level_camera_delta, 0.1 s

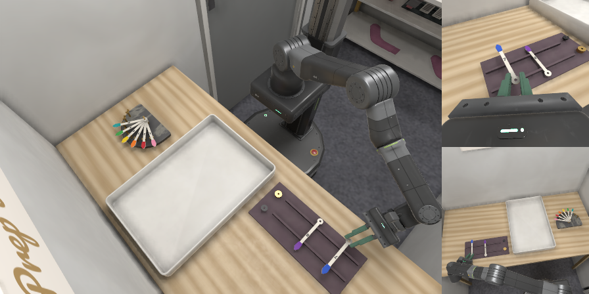R 348 967 189, -78 55 -28, -35 -2 94, 18. Base. Camera 1864, -6 87 49, 100 7 0

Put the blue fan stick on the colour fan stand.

R465467524506502503483 B500500500
